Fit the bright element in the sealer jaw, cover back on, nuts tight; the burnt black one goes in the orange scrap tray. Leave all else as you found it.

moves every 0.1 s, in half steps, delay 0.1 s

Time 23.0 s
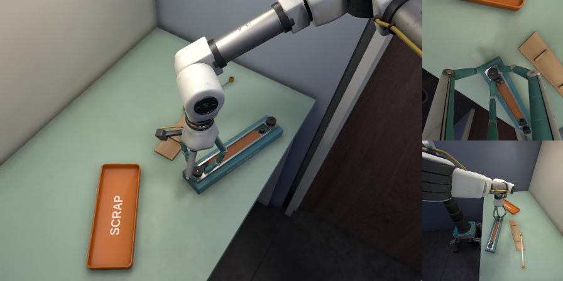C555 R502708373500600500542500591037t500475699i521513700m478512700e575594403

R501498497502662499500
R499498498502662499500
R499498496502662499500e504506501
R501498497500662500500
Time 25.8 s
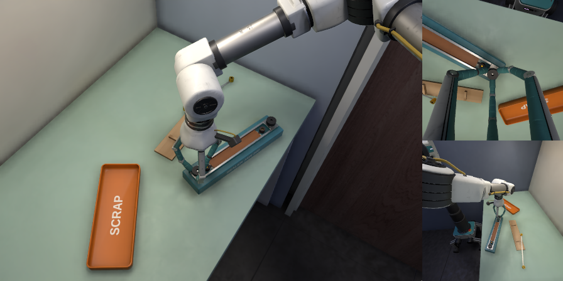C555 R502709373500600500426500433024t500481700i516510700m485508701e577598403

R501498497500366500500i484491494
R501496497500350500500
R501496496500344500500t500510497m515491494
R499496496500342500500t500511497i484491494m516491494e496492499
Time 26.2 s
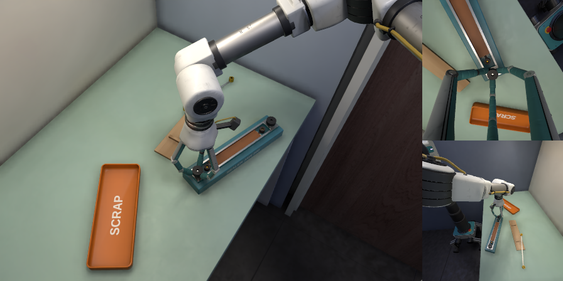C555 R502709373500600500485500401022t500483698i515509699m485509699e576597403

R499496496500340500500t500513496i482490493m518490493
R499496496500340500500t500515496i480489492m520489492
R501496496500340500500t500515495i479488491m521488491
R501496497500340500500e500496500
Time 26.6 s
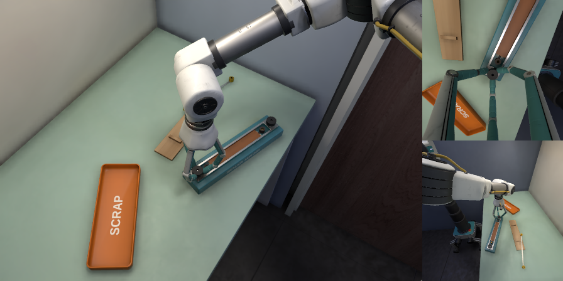C555 R502709373500600500565500424021t500483699i515508699m486509699e575596403

R501496496500340500500
R501496496500340500500
R501496497500340500500e503494501
R501496497500340500500
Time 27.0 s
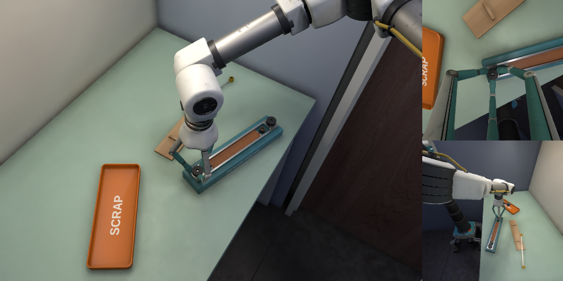C555 R502709373500600500600500500021t500483698i515508699m486509699e575595403

R501496497500340500500
R501496497500340500500
R501496497500340500500e503494501
R501496497500340500500
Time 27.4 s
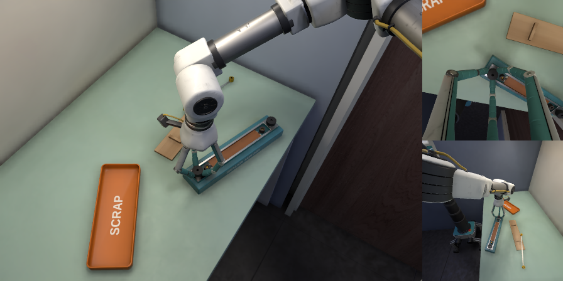C555 R502709373500600500565500576021t500483698i515508699m485508699e575595403

R501496497500340500500
R501496497500340500500
R501496497500340500500i479489492e500496500
R501496497500340500500
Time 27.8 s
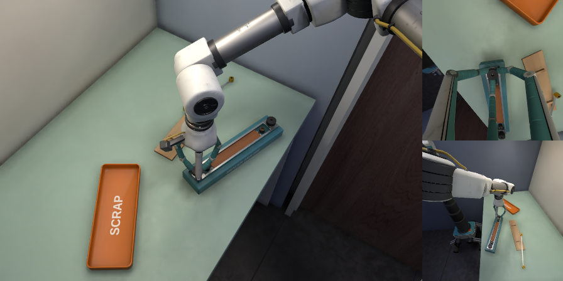C555 R502709373500600500485500599021t500483698i514508699m485508699e575594403

R499496498499338498500
R499496498499342498500
R499496498500354500500e503496501
R501496497500374500500
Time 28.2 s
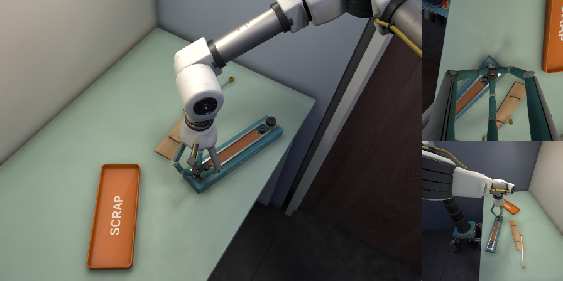C555 R502709373500600500416500554021t500483698i514508699m485508699e574594402

R501496497500412500500
hold
R499496498500478500500
hold
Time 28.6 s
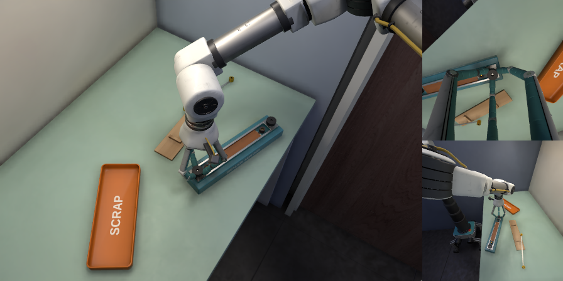C555 R502709373500600500401500510021t500483698i514509699m485508699e574593402

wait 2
Rt500511496i484492494m517491493
R501496497500502500500t500504499i495497498m506497498
R501494497t500499500i501500500m499500500
R501494497500504500500t500499500i501501500m499501500
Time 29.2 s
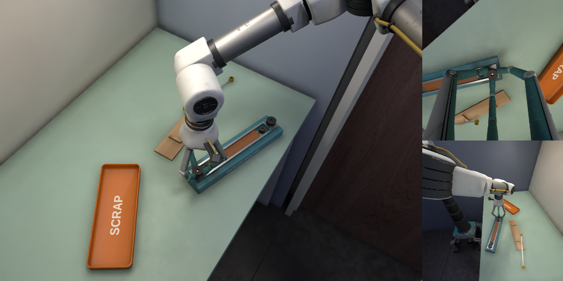C555 R502709373500600500400500508022t500482699i515509699m485508699e574593403

R501496497500504500500t500499500i501501500m499501500
R501496497500514500500t500498500i501501500m498501500
R501498497502552499500t500495500i505503500m495503500
R501498497502598499500t500495500
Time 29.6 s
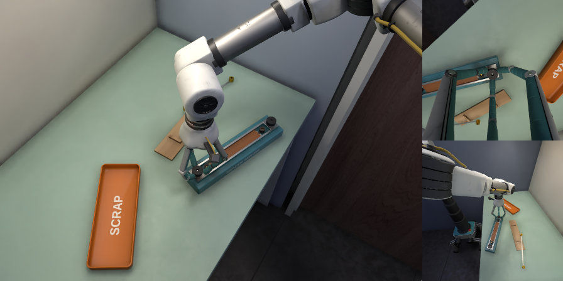C555 R502708373500600500401500511027t500480699i517510699m483509700e574593403

R501498496502634499500e500502500
R501498496500652500500
R501498496500658500500t500500501
R501498497501660502500
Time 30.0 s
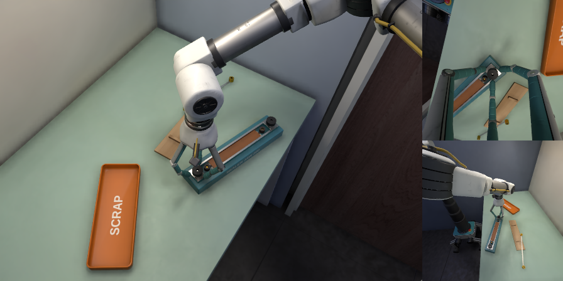C555 R502708373500600500424500565037t500475699i521512699m478512700e574593403

R501498497501660502500e504504501
R501498497500662500500
R501498497500662500500
R501498497500662500500
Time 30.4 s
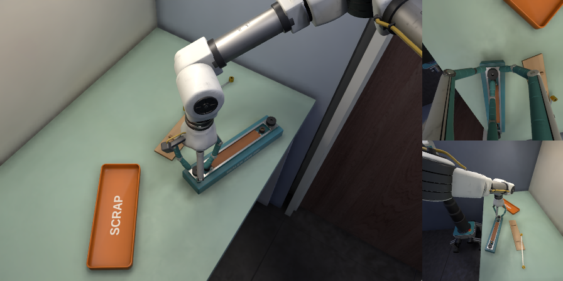C555 R502708373500600500500500600037t500475700i521512699m478512700e575594403

R501498497502662499500e500504500
R501498497502662499500
R499496498502662499500
R499498498501662502500
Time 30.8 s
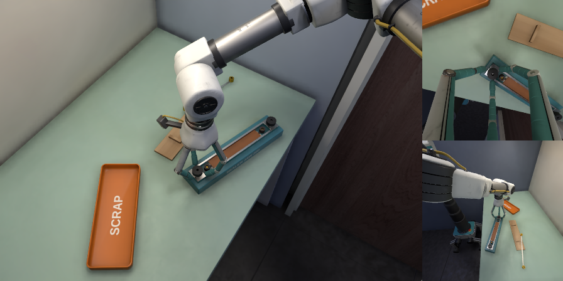C555 R502708373500600500577500564037t500475700i521512699m478512700e575595403

R501498497501662502500e504504501
R501498497501660502500
R501498497500660500500
R499498498500662500500
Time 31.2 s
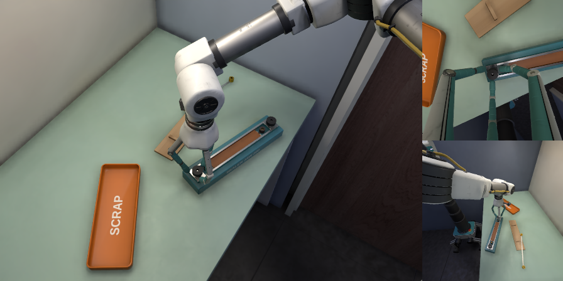C555 R502709373500600500598500483037t500475700i521512699m478512700e575595403

R501498497500662500500
R501498497502662499500e500502500
R501498496500662500500
R499496496500662500500
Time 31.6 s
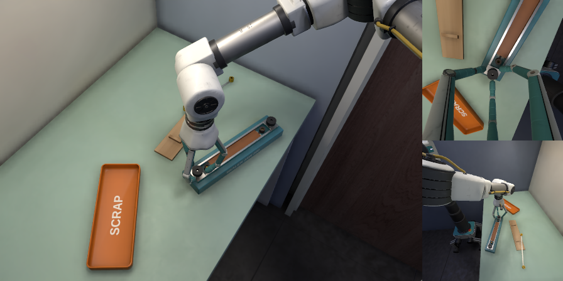C555 R502709373500600500550500414037t500475700i521512699m478512700e576596403

R501498496500662500500
R501498497500658500500
R501498497500646500500e504504501
R499496498500628500500
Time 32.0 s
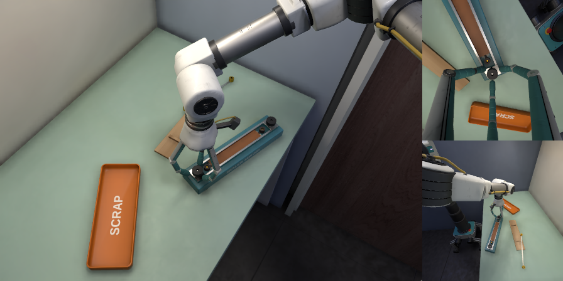C555 R502709373500600500467500406037t500475700i521512699m478512700e576597403

R499496498500588500500
R501498497500550500500
R501498497
hold
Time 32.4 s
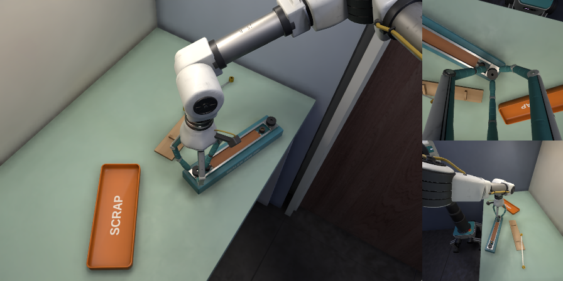C555 R502708373500600500422500438037t500475700i521512699m478512700e576597403

hold
hold
Rt500504500i498499500m503499500
R501498497500498500500t500506500i496497500m505497500
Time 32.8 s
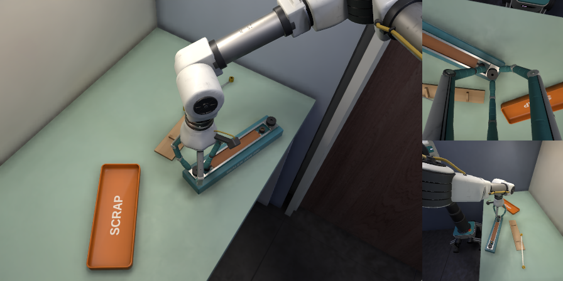C555 R502709373500600500420500440037t500475700i521512699m478512700e576597403

R501498497500494500500t500506500
R501498497500492500500t500506500i496498500m505497500
R499498498500488500500t500506500i496498500m505497500
R499498496500478500500t500501500i496498500m505497500
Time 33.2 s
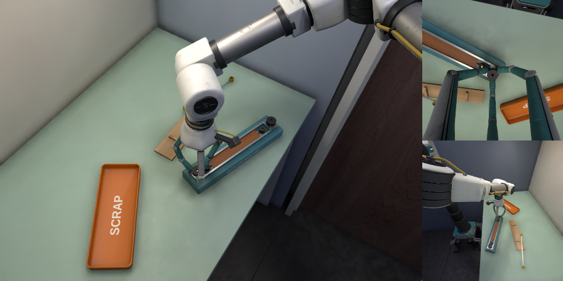C555 R502709373500600500422500438025t500482700i517510699m484509700e577597403

R499498496500440500500t500503499i499499500m503499499
R499498496500398500500t500510497i491495497m510495496
R501498497500366500500t500517494i484491494m517491493e496494499
R501498496500350500500t500520493i479488491m522488491
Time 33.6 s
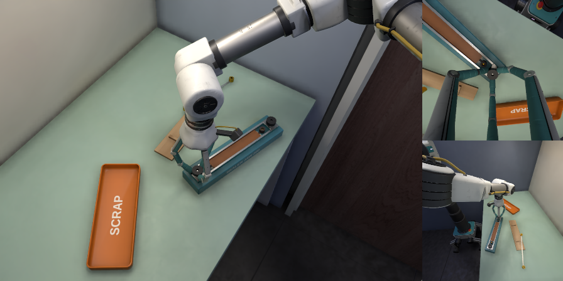C555 R502709373500600500447500415023t500483700i516509700m485508700e576598403

R499498496500344500500
R499496496500342500500i480489492m522487491
R501496496500340500500e500496500
R501496496500340500500m521486491
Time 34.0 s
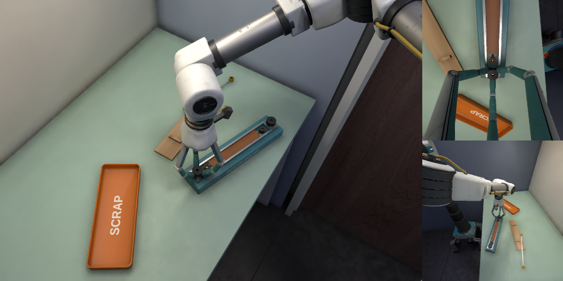C555 R502709373500600500527500404021t500484699i515508699m485509700e576597403

R501496496500340500500
R501496496500340500500e503494501
R501496497500340500500
R501496497500340500500
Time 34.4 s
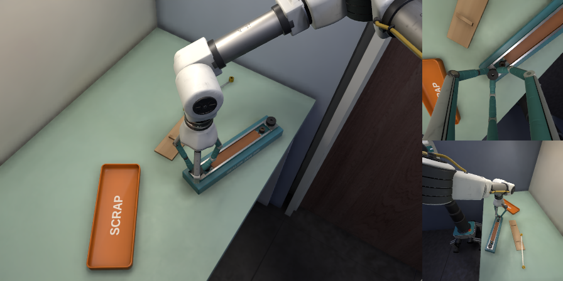C555 R502709373500600500591500458021t500484699i515508699m485509700e575596403

R501496497500340500500e503494501
R501496497500340500500
R501496497500340500500
R501496497500340500500e503496501
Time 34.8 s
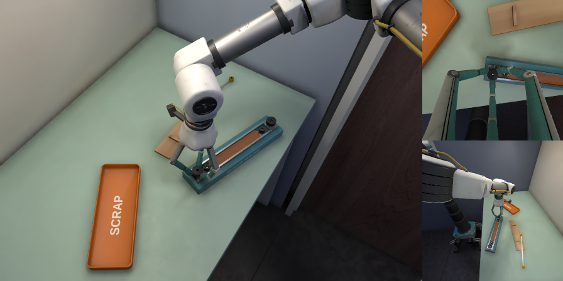C555 R501709373500600500591500541021t500484699i515508699m485508700e575595403

R501496497500340500500t500518494i480490492
R501496497500340500500
R502496499500340500500e500496500
R502496499500340500500
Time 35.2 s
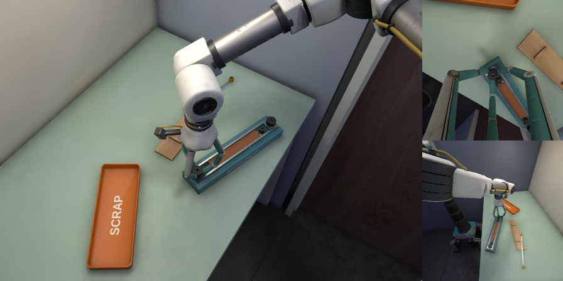C555 R501709373500600500528500596021t500484699i514509699m485508700e574594403

R502496499500340500500
R501496497500340500500
R501496497500340500500e500498500
R501496497500342500500
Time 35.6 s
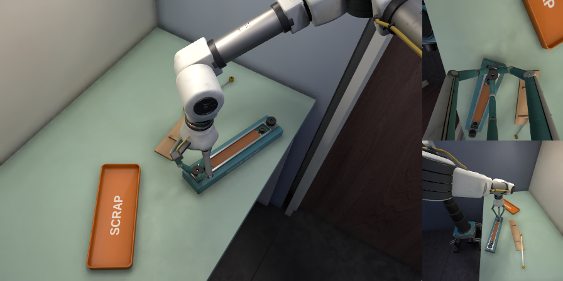C555 R502709373500600500446500584021t500484699i514509699m485508700e575594403

R499496498500354500500
R499496498500372500500
R499496498500412500500
R499496498500450500500
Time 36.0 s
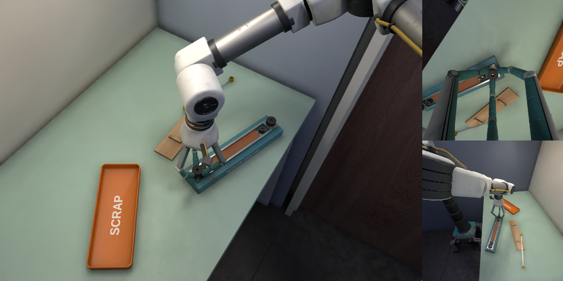C555 R502708373500600500403500523021t500484699i514509699m485508700e574593403

hold
hold
hold
hold
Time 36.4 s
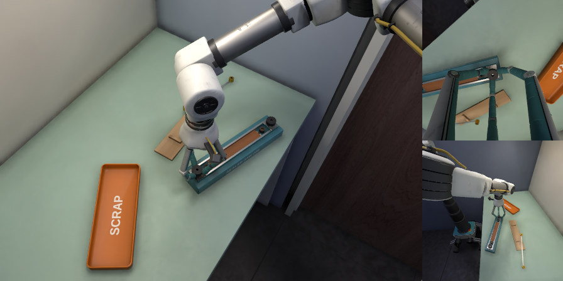C555 R502708373500600500400500508021t500484699i514509699m485508700e575593403

Rt500513496i485492494m517490493
Rt500504499i495497498m506496498
R499496496500502500500t500499500i501500500m499500500
R501496497500504500500t500499500i501501500m499501500
R501496497500506500500t500499500i501501500m499501500
R501496497500514500500t500499500i502501500m499501500e500498500
R501498497500552500500t500495500i504503500m496503500
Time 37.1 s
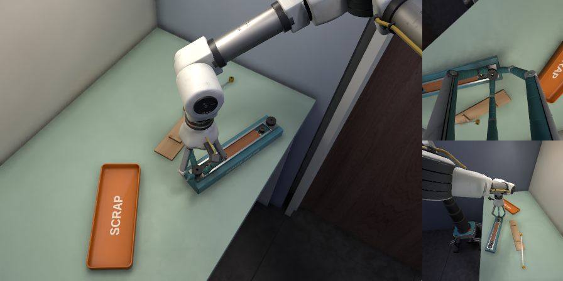C555 R502708373500600500400500510026t500481700i516509699m483509700e575593403

R501498497500598500500t500493500i505503500m495503500
R501498497502634499500t500495499e500502500
R501498497502650499500m499501499
R501498496500658500500
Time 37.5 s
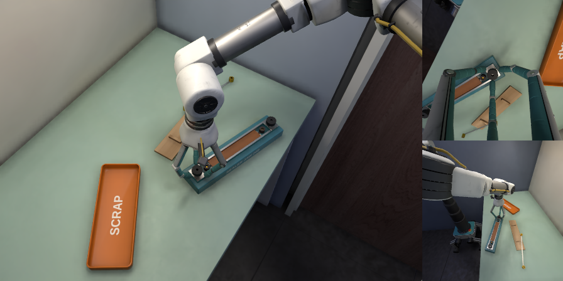C555 R502708373500600500413500548038t500475700i521512699m478512700e574593403

R501498496500660500500e507504502
R501498497500662500500
R501498497500662500500
R501498497500662500500e507502502
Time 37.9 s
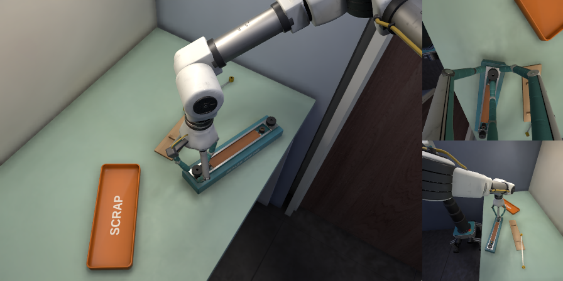C555 R502708373500600500479500598038t500474699i522513699m478512699e574594403

R501498497502662499500
R501496497502660499500
R501496497502660499500
R501498497503662501500e507504502
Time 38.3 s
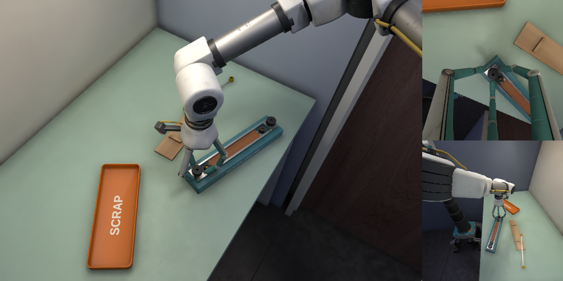C555 R502708373500600500561500579038t500474699i522513699m478512699e575594403

R499498498501662502500
R499498498501662502500
R499496498500662500500e507504502
R501498497500662500500
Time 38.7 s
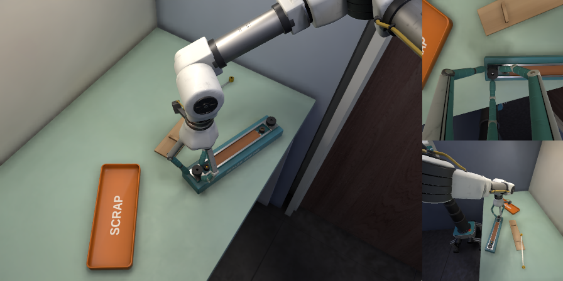C555 R502708373500600500600500504038t500474699i522513699m478512699e575595403

R501498497500662500500
R501498497502662499500e504506501
R501498497502662499500
R501496496500660500500
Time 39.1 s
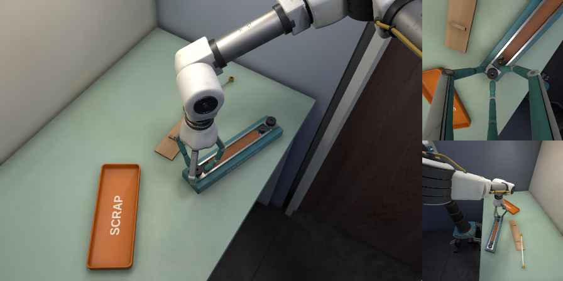C555 R502708373500600500568500426038t500474699i522513699m478512699e576596403

R501498496500660500500e504506501
R501498497500662500500
R501498497500660500500
R499496498500648500500e504506501
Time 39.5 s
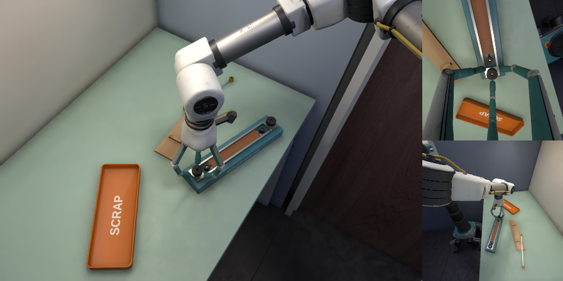C555 R502708373500600500488500401038t500474699i522513699m478512699e576597403

R499496498500628500500
R499496498500588500500
hold
R501498497
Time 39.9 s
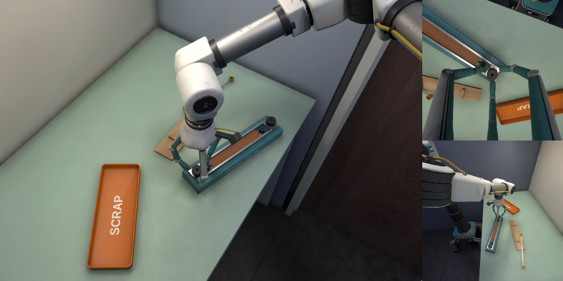C555 R502708373500600500426500433038t500474699i522513699m478512699e576597403

hold
hold
hold
Rt500502500i498498500m502499500
R501500497502498499500t500504500i496497500m504498500
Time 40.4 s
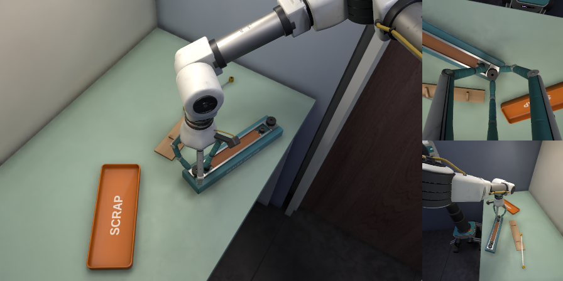C555 R502708373500600500420500440038t500474699i522513699m478512699e577598403

R499500498502496499500
R499500498500492500500t500504500i496498500m504498500
R499498498500488500500t500504500i496498500m504498500
R501498497500478500500i496498500
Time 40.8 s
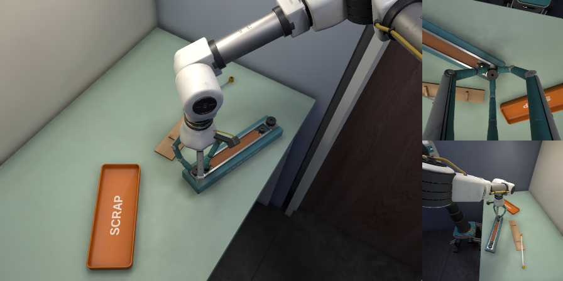C555 R501709373500600500422500438027t500480699i517510699m483510699e576598403

R501498497500442500500t500504500i499500500m504498500
R501498497500400500500t500503499i495497498m504497498e503494501
R499498498500366500500t500509497i488492495m512493495
R499496496500350500500t500511496i485490494m515492494
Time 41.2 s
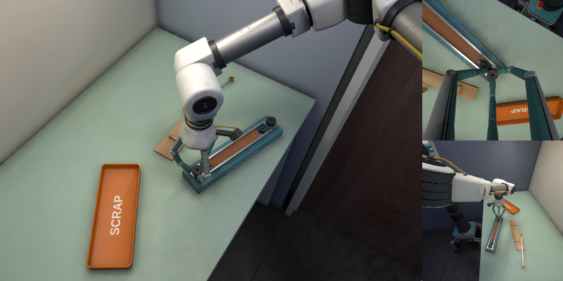C555 R502709373500600500447500415024t500482699i515509699m484509699e576598403

R499496496500342500500t500510497i486491495e498492501
R499496496500340500500t500510497i485491495m515492495
R499496496500340500500t500512496i483490494m517491494
R499496496500340500500t500514496i481489493m519489493
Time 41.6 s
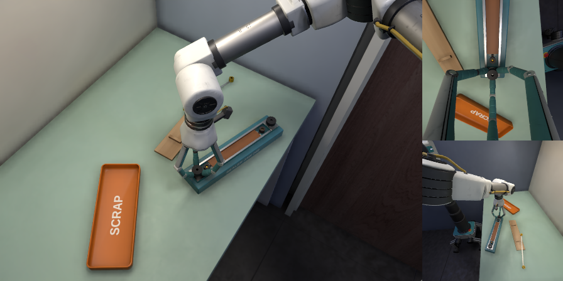C555 R502709373500600500527500404022t500482699i515508699m485509699e576596403

R501496497500340500500t500515495i479489492m519489492e500494500
R501496497500340500500t500514495
R501496496500340500500
R501496496500340500500
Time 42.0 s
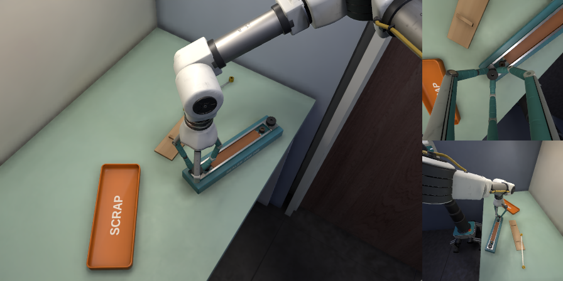C555 R501709373500600500591500458021t500483698i515508699m486509699e575595403

R501496496500340500500e503496501
R501496496500340500500
R501496496500340500500
R501496497500340500500e503494501
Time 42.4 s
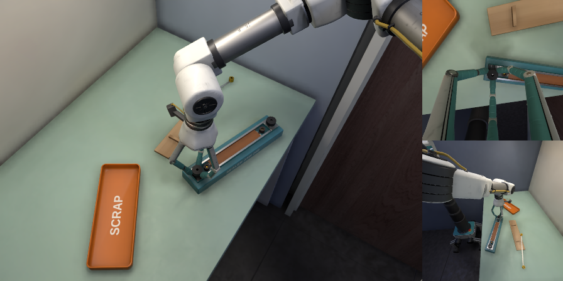C555 R501709373500600501591500541021t500483698i515508699m486509699e575595403

R501496497500340500500
R501496497500340500500
R501496497499340498500
R501496497499340498500e503496501
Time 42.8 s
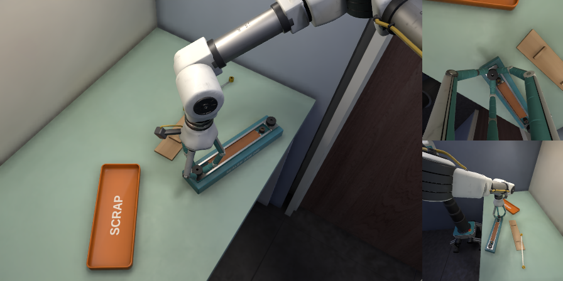C555 R501709373500600501528500596021t500483698i514508699m485509699e575594403

R501496497499340498500
R501496497500340500500i480490492m520488492
R501496497500340500500e503494501
R501496497500342500500
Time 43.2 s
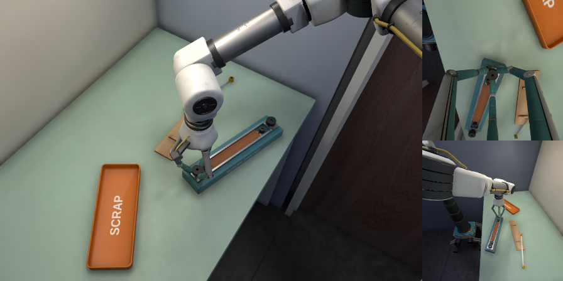C555 R501708373500600500446500584021t500483698i514508699m485508699e574594402

R499496498500354500500
R499496498500372500500
R499496498500412500500
Rt500509498i486494495m514493495
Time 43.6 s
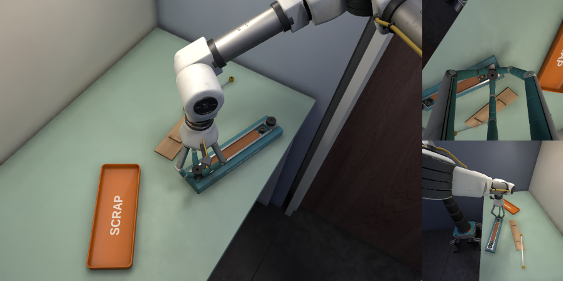C555 R501708373500600500403500523021t500483698i514508699m485508699e574593403

hold
hold
hold
R501496497500498500500
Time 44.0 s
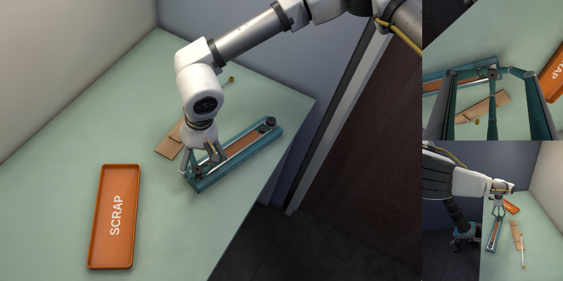C555 R501708373500600500400500509022t500482699i514508699m485508699e574593403

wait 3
Rt500507498i490495497m511495497
R501496497500502500500t500502499i496498499m504498499
Rt500499500i501500500m499500500
R499496498500504500500t500499500i501501500m499500500
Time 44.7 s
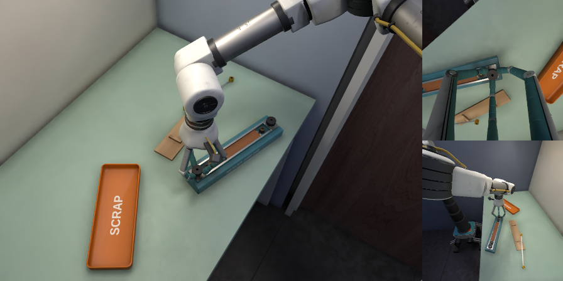C555 R501708373500600500400500509023t500481699i515509699m484509699e574593403

R499496498502504499500t500498500i501501500m499501500
R501496497502514499500t500498500i502501500m498501500
R501496497502552499500t500495500i505503500m496503500
R501498497500598500500e500498500
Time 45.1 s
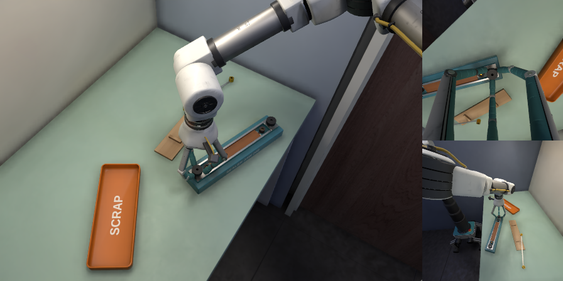C555 R501708373500600500401500513029t500479699i517510700m482510699e574593403

R501498497500634500500m497502500
R501498497500652500500
R501498497500658500500
R501498497500660500500
